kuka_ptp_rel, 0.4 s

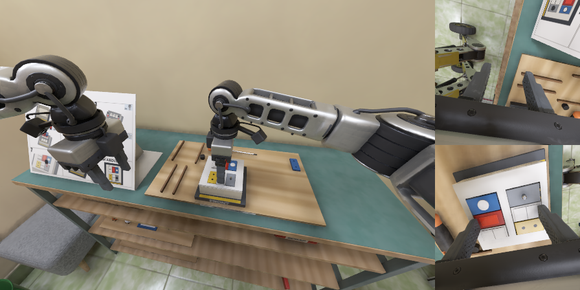R joints 88 5 -83 83 -92 96 -11, 428 47 890, 0 0 -100, -100 2 0, 87. L joints 117 77 -101 131 -76 97 -36, 309 286 943, 0 0 -100, 100 -1 0, 49. Torso joints 321. Base. Camera 125 14 1207, 78 13 -61, 17 -99 0

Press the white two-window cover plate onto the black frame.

R: PTP_REL {A1 -0.16, A2 0.03, A3 -0.14, A4 0.05, A5 -0.14, A6 -0.16, A7 0.01}
R: GRIP(107.0)
